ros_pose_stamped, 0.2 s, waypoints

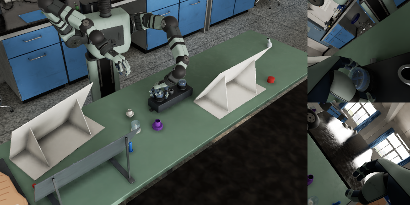R 555 -113 308, 31 12 -94, 88 35 33, 29, tips 12 18 104, 20 60 105, 5 60 105, -8 34 56. L 517 100 73, 0 -1 -100, 68 73 0, 57, tips 11 -5 104, 20 -75 105, 4 -75 106, -9 -36 47. Base. Camera 1681 -563 1097, -69 37 -62, 47 88 0
right_pose: {position: {x: 0.5550, y: -0.1129, z: 0.3076}, orientation: {x: 0.554, y: 0.816, z: 0.140, w: 0.094}}
right_gripper: {position: 0.0292}
right_thumb: {thumb_x: 0.0124, thumb_y: 0.0182, thumb_z: 0.1043}
right_index: {index_x: 0.0201, index_y: 0.0598, index_z: 0.1054}
right_middle: {middle_x: 0.0052, middle_y: 0.0601, middle_z: 0.1055}
right_ring: {ring_x: -0.0084, ring_y: 0.0336, ring_z: 0.0556}
left_pose: {position: {x: 0.5171, y: 0.1003, z: 0.0732}, orientation: {x: 0.366, y: 0.931, z: -0.002, w: 0.003}}
left_gripper: {position: 0.0571}
left_thumb: {thumb_x: 0.0114, thumb_y: -0.0054, thumb_z: 0.1044}
left_index: {index_x: 0.0199, index_y: -0.0751, index_z: 0.1053}
left_middle: {middle_x: 0.0043, middle_y: -0.0750, middle_z: 0.1058}
left_ring: {ring_x: -0.0090, ring_y: -0.0359, ring_z: 0.0468}
base: {forward: 0.0000, left: 0.0000, turn_left: 0.000}

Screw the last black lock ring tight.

right_pose: {position: {x: 0.5552, y: -0.1135, z: 0.3075}, orientation: {x: 0.549, y: 0.819, z: 0.140, w: 0.090}}
right_gripper: {position: 0.0290}
right_thumb: {thumb_x: 0.0122, thumb_y: 0.0180, thumb_z: 0.1046}
right_middle: {middle_x: 0.0052, middle_y: 0.0597, middle_z: 0.1055}
right_ring: {ring_x: -0.0084, ring_y: 0.0336, ring_z: 0.0563}
left_pose: {position: {x: 0.5164, y: 0.1003, z: 0.0738}, orientation: {x: -0.049, y: 0.999, z: -0.003, w: 0.001}}
left_gripper: {position: 0.0633}
left_thumb: {thumb_x: 0.0124, thumb_y: -0.0014, thumb_z: 0.1044}
left_index: {index_x: 0.0199, index_y: -0.0768, index_z: 0.1053}
left_middle: {middle_x: 0.0055, middle_y: -0.0775, middle_z: 0.1048}
left_ring: {ring_x: -0.0080, ring_y: -0.0340, ring_z: 0.0543}
base: {forward: 0.0000, left: -0.0001, turn_left: 0.000}
